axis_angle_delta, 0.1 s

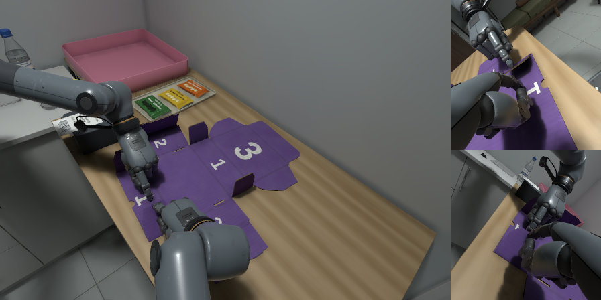R 395 -49 23, 3 22 -97, 22 95 22, 0, tips 36 77 95, 30 118 117, 6 40 65, -13 38 59. L 426 134 12, 0 1 -100, 5 100 1, 0, tips 35 -77 94, 30 -111 120, 6 -40 65, -13 -37 59. Base. Camera 258 -290 551, 54 46 -70, 70 -71 8

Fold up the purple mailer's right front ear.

right position: 0.2 0.7 -1.4; rotation: -0.96 0.19 -0.19 2.6; gripper: 0.1; thumb: 0.0 0.0 0.0; index: 0.0 -0.3 0.1; middle: 0.0 0.0 0.0; ring: 0.0 0.0 0.0
left position: -0.1 0.2 -0.8; rotation: 1.00 -0.06 -0.03 2.3; index: -0.1 0.7 0.2; middle: 0.0 0.0 0.0; ring: 0.0 -0.1 0.0
base: 0.0 0.0 0.0
